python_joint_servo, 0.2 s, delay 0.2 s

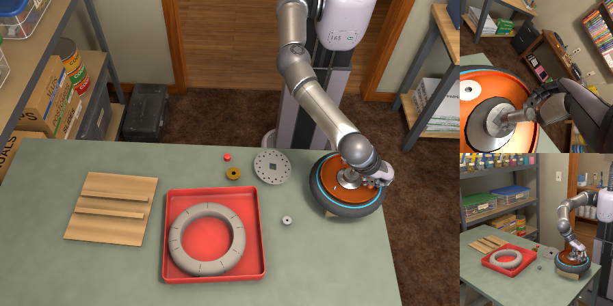R joints 90 9 82 42 -50 -71 -71, 591 47 123, -1 -1 -100, -11 99 -1, 21, tips 12 23 104, 20 57 105, 5 56 105, -8 34 55. Torso joints 831. Base. Camera 1128 -301 984, -58 -3 -81, -5 100 0
arm.servo_j([1.578, 0.166, 1.438, 0.732, -0.865, -1.241, -1.243])
arm.gripper.move(0.021)
arm.move_thumb(0.012, 0.023, 0.104)
arm.move_index(0.020, 0.057, 0.105)
arm.move_middle(0.005, 0.056, 0.105)
arm.move_ring(-0.008, 0.034, 0.055)
torso.move(0.831)
base.move(0.000, 0.000, 0.000)

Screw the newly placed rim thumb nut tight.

arm.servo_j([1.563, 0.086, 1.454, 0.575, -0.839, -1.367, -1.415])
arm.gripper.move(0.003)
arm.move_thumb(0.014, 0.041, 0.098)
arm.move_index(0.019, 0.047, 0.103)
arm.move_middle(0.004, 0.047, 0.102)
arm.move_ring(-0.008, 0.034, 0.052)
